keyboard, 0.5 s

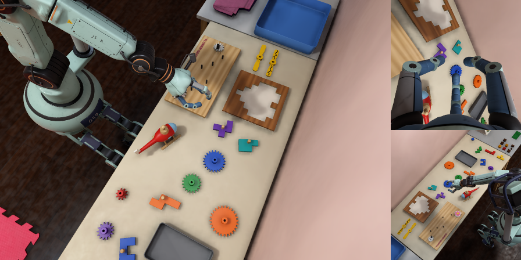R 36 733 433, 73 68 -12, 8 -25 -96, 40, tips 0 -33 146, 22 13 146, -22 13 146. Base. Camera 982, 1 92 39, 100 -2 0

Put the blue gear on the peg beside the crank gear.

> d9 f52 s59 k4 q1 l2 x1 thumb 0 -2 2 index 12 7 5 middle -12 7 5
